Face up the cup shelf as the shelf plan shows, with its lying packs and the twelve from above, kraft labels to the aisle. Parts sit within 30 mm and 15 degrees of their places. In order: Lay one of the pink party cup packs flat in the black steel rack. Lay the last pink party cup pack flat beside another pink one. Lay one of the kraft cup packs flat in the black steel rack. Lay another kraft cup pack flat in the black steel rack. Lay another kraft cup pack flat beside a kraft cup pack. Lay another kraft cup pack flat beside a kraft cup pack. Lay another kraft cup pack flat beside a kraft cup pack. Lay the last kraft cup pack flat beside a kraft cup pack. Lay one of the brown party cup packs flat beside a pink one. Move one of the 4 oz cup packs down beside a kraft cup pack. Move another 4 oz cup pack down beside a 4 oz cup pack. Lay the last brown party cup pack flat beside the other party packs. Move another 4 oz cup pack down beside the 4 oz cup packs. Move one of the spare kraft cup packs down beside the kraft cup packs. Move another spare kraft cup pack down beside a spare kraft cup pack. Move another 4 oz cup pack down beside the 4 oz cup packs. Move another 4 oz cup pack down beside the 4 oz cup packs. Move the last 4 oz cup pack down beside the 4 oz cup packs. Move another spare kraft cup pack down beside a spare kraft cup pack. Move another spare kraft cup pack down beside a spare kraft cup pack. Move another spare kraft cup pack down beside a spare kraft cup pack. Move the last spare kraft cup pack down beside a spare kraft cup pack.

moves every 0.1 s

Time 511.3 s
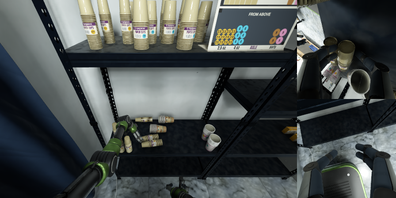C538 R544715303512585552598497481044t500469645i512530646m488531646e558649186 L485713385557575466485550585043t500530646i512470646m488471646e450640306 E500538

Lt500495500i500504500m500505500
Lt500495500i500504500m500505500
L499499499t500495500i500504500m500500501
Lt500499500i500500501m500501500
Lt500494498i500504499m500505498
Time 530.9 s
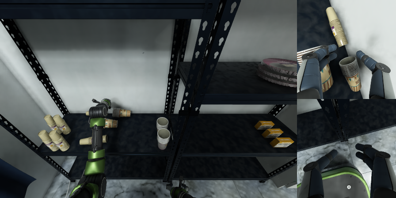C538 R544712301512585552598497482044t500469645i512530646m488531646e559647184 L416646407466575557539456581048t500533645i512468647m488468646e439651285 E500538

L443507507504495479500
L444511504504494480500
L445517501504494480500
L447519499504494480500
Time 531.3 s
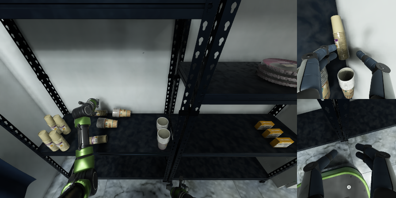C538 R544712301512585552598497482044t500469645i512530646m488531646e559647184 L397650409481579558522446581049t500533645i512468647m488468646e430649287 E500538

L449522497504494481500
L454521497504494482500
L461518497503495485500
L470514497502496488500
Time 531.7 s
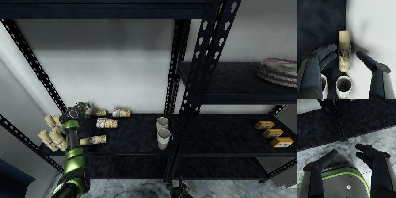C538 R544712301512585552598497482044t500469645i512530646m488531646e559647184 L382657408494579561504439580049t500533645i512468647m488468646e422647286 E500538

L480509498501497492500
L490504499501498496500
hold
hold
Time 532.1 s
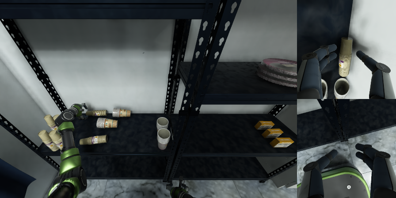C538 R544712301512585552598497482044t500469645i512530646m488531646e559647184 L376660408498579561497439579049t500533645i512468647m488468646e419646287 E500538

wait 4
L501498499
hold
hold
hold
L500505505
L500512510
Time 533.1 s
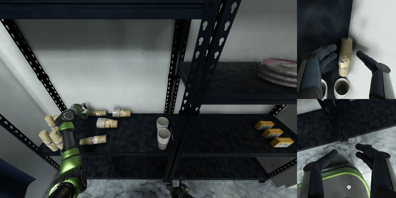C538 R544712301512585552598497482044t500469645i512530646m488531646e559647184 L376660408498579561497438579049t500533645i512468647m488468646e419646287 E500538

L500518514
L500519514
L500517513
L500514511
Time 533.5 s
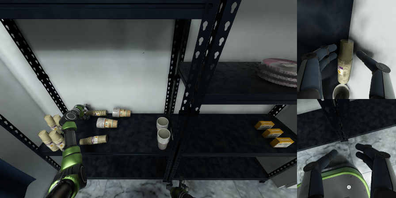C538 R544712301512585552598497482044t500469645i512530646m488531646e559647184 L376666413498579561497439579049t500533645i512468647m488468646e418644290 E500538

L500512509
L500509507
hold
L500501502
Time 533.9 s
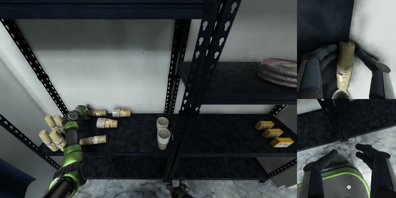C538 R544712301512585552598497482044t500469645i512530646m488531646e559647184 L376670416498579561497439579049t500533645i512468647m488468646e418642292 E500538

hold
Lt500496500i500504500m500504500
Lt500495500i500505500
Li500505500m500504500
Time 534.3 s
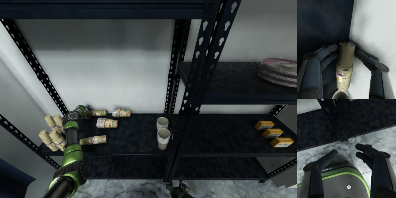C538 R544712301512585552598497482044t500469645i512530646m488531646e559647184 L376670416498579562497438579042t500530645i512471647m488471646e418642292 E500538

Lt500495500i500505500m500504500
Lt500495500i500505500m500504500
Lt500501500i500505500m500499500
Lt500498500i500502500m500501500
Lt500492498i500506498m500506499
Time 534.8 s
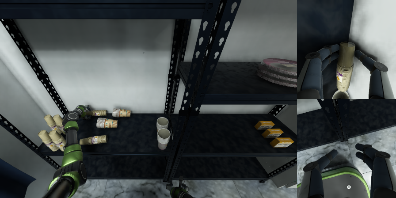C538 R544712301512585552598497482044t500469645i512530646m488531646e559647184 L376670416498579561497438579038t500529646i512475647m488472646e418642292 E500538

Lt500485496i500509497m500511498
Lt500484494i500511496m500512497
Lt500484495i500512497m500512497
hold
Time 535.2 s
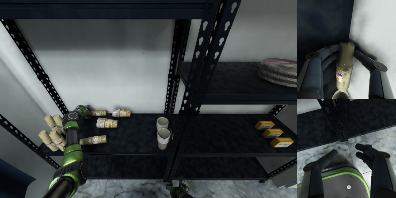C538 R544712301512585552598497482044t500469645i512530646m488531646e559647184 L376670416498579561497438579034t500525645i512475647m488473646e418642292 E500538

Lt500486496i500513497
Li500513496m500513497
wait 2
L501493497
L501486494
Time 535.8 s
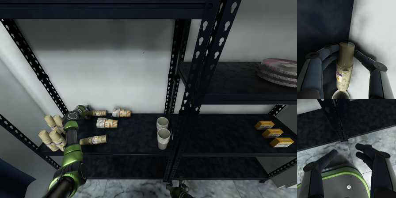C538 R544712301512585552598497482044t500469645i512530646m488531646e559647184 L376670416498579561497438579034t500525645i512475647m488473646e418642292 E500538

L501480491
L500476489
L500475489
L500477490
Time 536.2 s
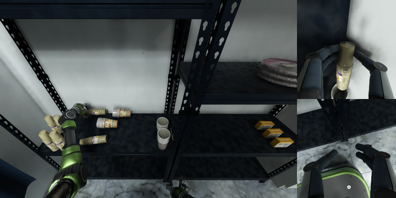C538 R544712301512585552598497482044t500469645i512530646m488531646e559647184 L376663413498579562497438579034t500525645i512475646m488473647e418643290 E500538

L500484493
L500490495
hold
hold
